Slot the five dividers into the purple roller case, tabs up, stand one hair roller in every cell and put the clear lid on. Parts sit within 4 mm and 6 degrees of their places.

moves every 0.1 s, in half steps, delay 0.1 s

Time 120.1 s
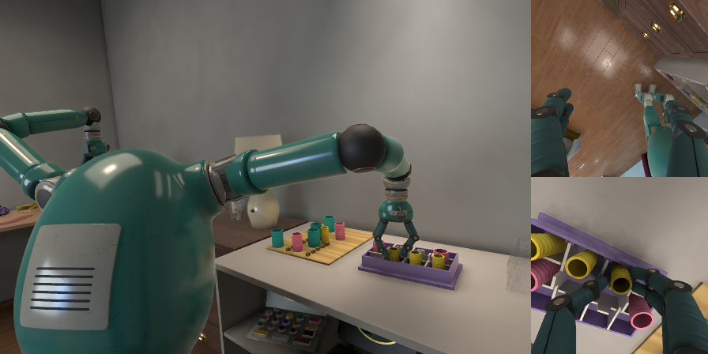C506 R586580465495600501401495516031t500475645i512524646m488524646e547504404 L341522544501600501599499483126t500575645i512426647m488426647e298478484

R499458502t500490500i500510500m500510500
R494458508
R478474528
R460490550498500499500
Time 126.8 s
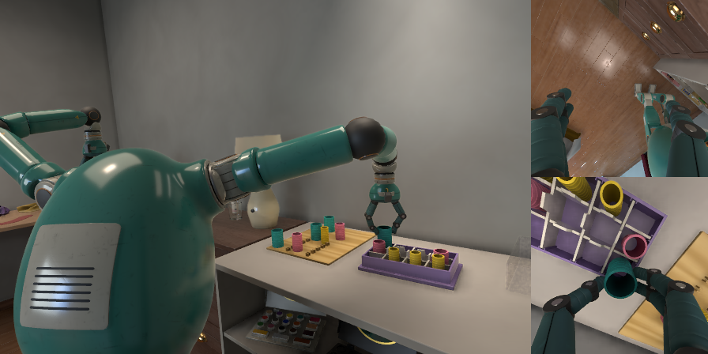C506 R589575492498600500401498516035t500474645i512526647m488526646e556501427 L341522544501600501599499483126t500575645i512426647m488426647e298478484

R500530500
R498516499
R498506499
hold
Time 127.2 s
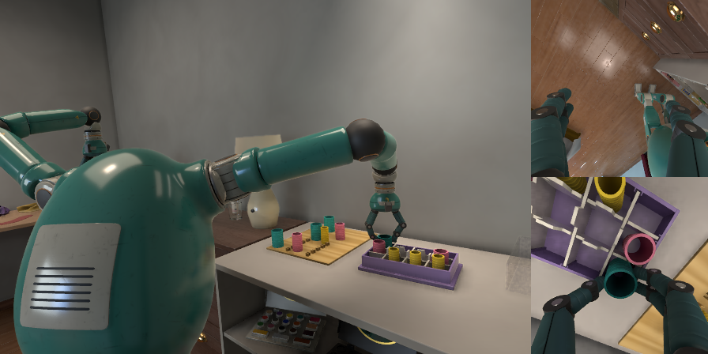C506 R589581492498600500401498516035t500474645i512526647m488526646e556501428 L341522544501600501599499483126t500575645i512426647m488426647e298478484

hold
Rt500512497i500490497m500491498
Rt500504499i500497499m500497499
Rt500499500i500501500m500501500
Rt500498500i500502500m500502500
Rt500497500i500503500m500503500
Rt500496500i500504500m500504500
Rt500496500i500504500m500504500
hold
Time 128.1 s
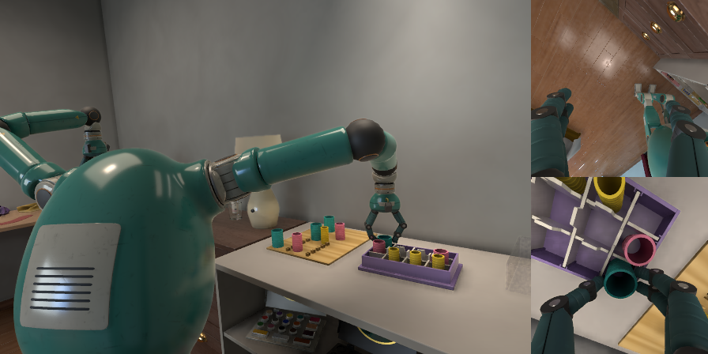C506 R589581492498600500401498516044t500469645i512530647m488530646e556501428 L341522544501600501599499483126t500575645i512426647m488426647e298478484

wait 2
R500498500
R500486500
R500472500
R500462500
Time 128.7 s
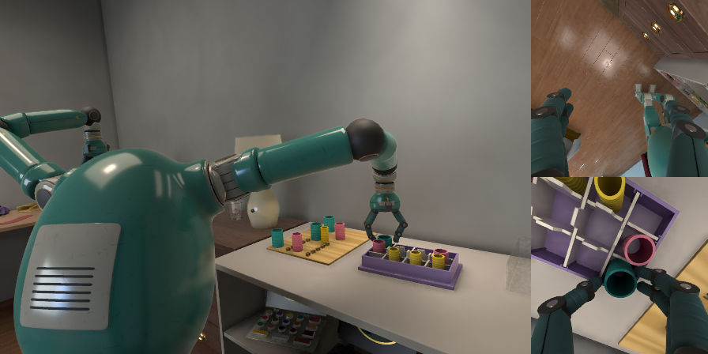C506 R589579492498600500401498516048t500467645i512532647m488532646e556501427 L341522544501600501599499483126t500575645i512426647m488426647e298478484

R498460503
R488472514500498500500
R473488528500496500500t500504500i500496500m500496500
R449498552500494500500i500495500
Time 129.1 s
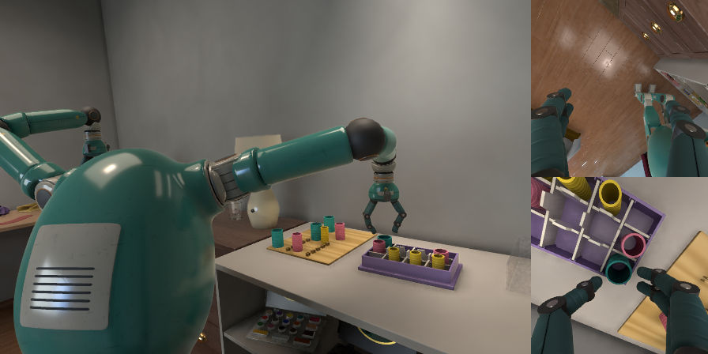C506 R587572494498600500401498516047t500467645i512532647m488532646e556500427 L341522544501600501599499483126t500575645i512426647m488426647e298478484

R429502572500492500500t500504500i500495500m500496500
R417502583500490500500t500501500i500499500m500499500
R413500588500488500500t500506499i500495499m500495499
R411502589500490500500t500502500i500498500m500499500
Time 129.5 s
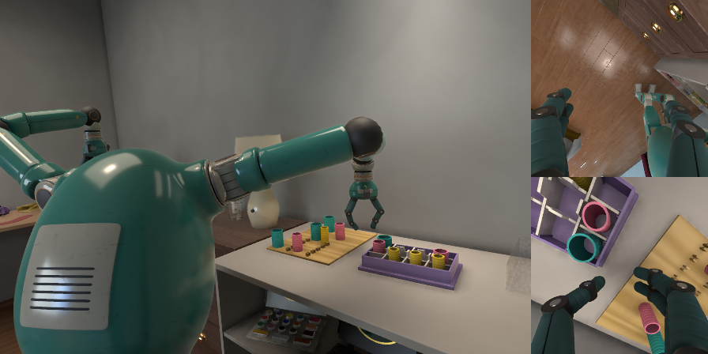C506 R572572509498600500400498509039t500471645i512527647m488528646e557499439 L341522544501600501599499483126t500575645i512426647m488426647e298478484

R412506587502490501500t500507498i500494498m500494499
R419508580502490501500t500501500i500499500m500499500
R430506571500492503500t500498501i500501501m500500501e491492575
R454506548500494503500
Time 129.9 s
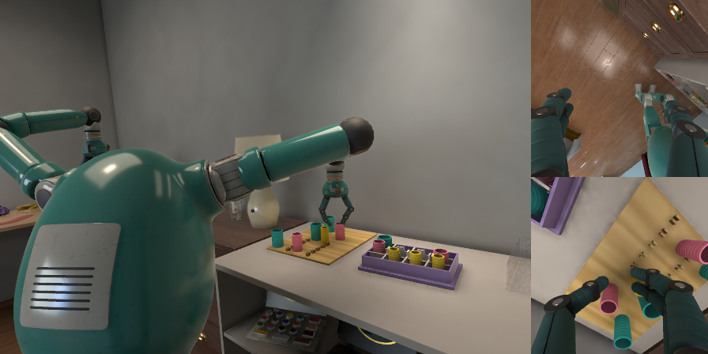C506 R553573526498600500400498502030t500476644i512523646m488524646e556498455 L341522544501600501599499483126t500575645i512426647m488426647e298478484

R474502526
hold
R499500502
hold
